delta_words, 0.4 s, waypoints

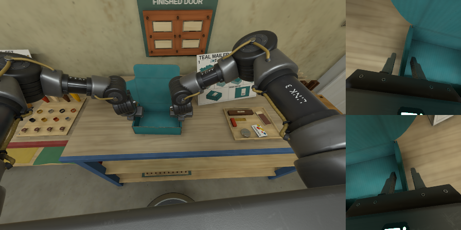R 45 567 441, 4 90 44, 100 -4 -3, 40. L -204 569 447, -3 90 44, 100 4 -2, 40. Base. Camera 621, 0 78 62, 100 0 0

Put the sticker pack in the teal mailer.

R right 57 up 60 near 23 tipnear 4 ccw 2 tipleft 2 open 27 L left 33 up 73 near 24 tipnear 1 cw 2 tipright 5 close 6 B500500500
